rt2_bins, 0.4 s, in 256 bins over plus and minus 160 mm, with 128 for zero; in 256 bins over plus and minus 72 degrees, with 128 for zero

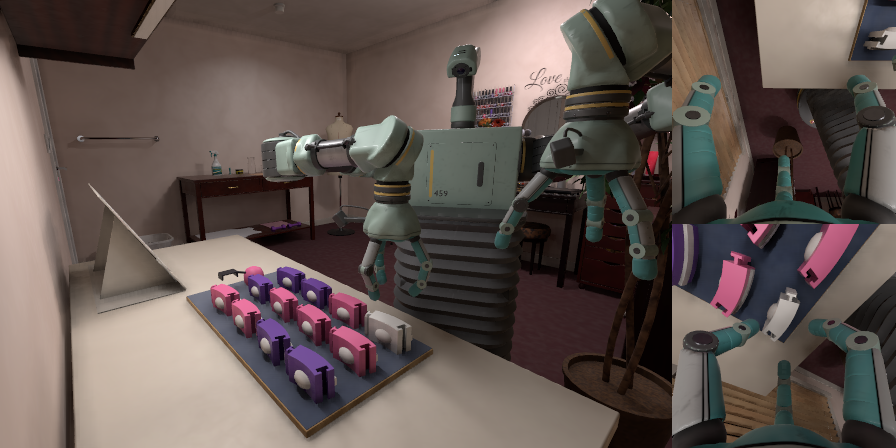R 489 -100 121, 0 0 -100, -89 45 0, 63, tips 0 -40 146, 34 20 147, -34 20 147. L 546 145 233, 0 0 -100, 0 -100 0, 142, tips 0 82 147, 71 -41 147, -71 -41 147. Base. Camera 1026 6 356, -91 -35 -22, -35 94 -2

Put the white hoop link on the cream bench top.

0 128 129 123 128 128 128 141 128 128 128 128 128 128 128 128 128 128 128 128 128 128 128 0 128 128 128 128 128 128 128 128 128 128 128 128
